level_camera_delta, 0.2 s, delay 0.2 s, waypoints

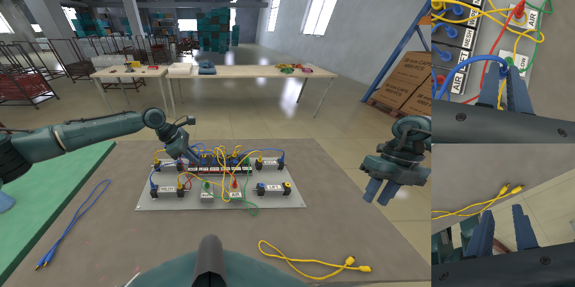R 460 385 221, -10 94 -33, 96 0 -28, 24. L -75 387 383, 54 84 2, 4 -1 -100, 11. Base. Head -2 39. Camera 584, 0 63 78, 100 0 0

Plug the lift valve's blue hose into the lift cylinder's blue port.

R499500501 L516501497500499495489 B499500500 E500500
